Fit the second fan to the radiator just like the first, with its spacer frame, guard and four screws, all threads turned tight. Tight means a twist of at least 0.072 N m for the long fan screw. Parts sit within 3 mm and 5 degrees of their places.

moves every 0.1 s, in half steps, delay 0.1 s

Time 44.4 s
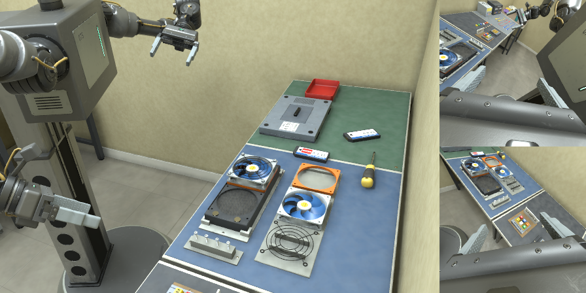C533 R429620382579559519549460423110e378517377 L452597534470538413406476522110e452606642

hold
R507504508502498499500
R519510518503496497492
R541518536507494495500
R562526552510490492486
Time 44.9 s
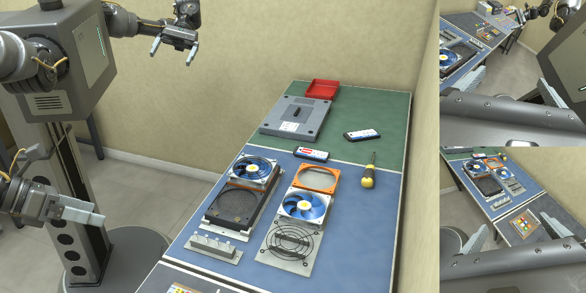C533 R432621384579557522550460423102e379519376 L452597534470538413406476522110e452606642

R577534566514488491500
R587538575515486488493
R590538578516486490500
R593538579514484493493
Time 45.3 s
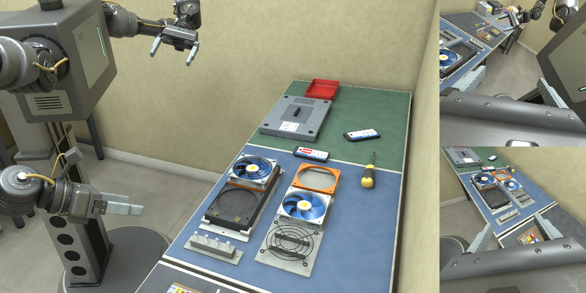C533 R447628398580549533554464424087e381530370 L452597534470538413406476522110e452606642

R593536581513484495500
R595534580514484497493
R595532580513484502500
R596530576512482504493
